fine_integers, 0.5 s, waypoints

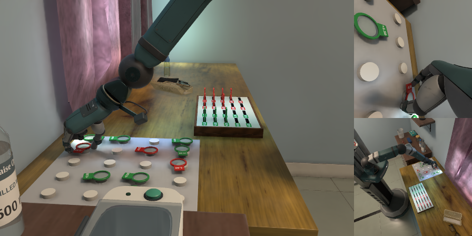R 695 363 23, 41 -21 -89, 47 88 1, 24, tips 15 20 124, 15 74 126, 6 43 74. Base. Camera 85 833 354, 54 -77 -33, -82 -58 0
69492,36347,2310,6545,25919,-1502,2420,1501,1964,12434,1489,7437,12557,611,4330,7412,0,0,0

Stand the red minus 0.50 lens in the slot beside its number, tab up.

67880,35504,1999,2472,22404,-1100,2079,1551,2364,12384,1538,7037,12507,572,4399,7403,-1,0,0
